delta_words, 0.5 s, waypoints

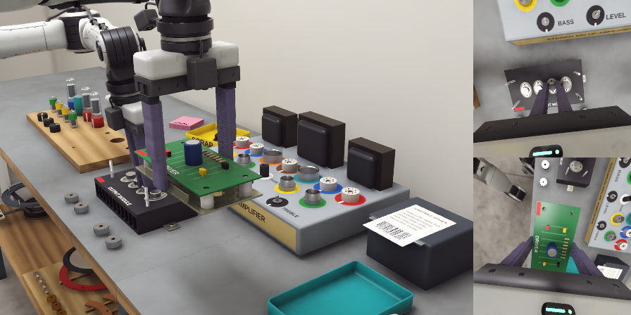R -66 285 684, 0 100 0, 82 0 57, 92. L -180 413 938, 9 99 5, 57 -1 -82, 18. Camera 1288, -1 36 93, 100 3 0

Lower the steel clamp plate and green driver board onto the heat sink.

R up 2 away 1 tipaway 0 close 10 L left 1 up 7 away 1 tipaway 0 open 15
